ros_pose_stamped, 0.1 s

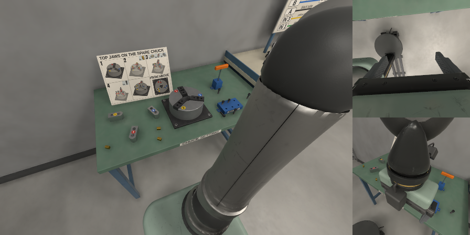R 263 -362 1095, 0 0 -100, 0 -100 0, 110. Camera 4 123 1487, 60 -23 -77, -36 -93 0
pose: {position: {x: 0.2634, y: -0.3623, z: 1.0948}, orientation: {x: 1.000, y: 0.000, z: 0.000, w: 0.000}}
gripper: {position: 0.1100}

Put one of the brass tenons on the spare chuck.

pose: {position: {x: 0.2667, y: -0.3593, z: 1.0948}, orientation: {x: 1.000, y: 0.000, z: 0.000, w: 0.000}}
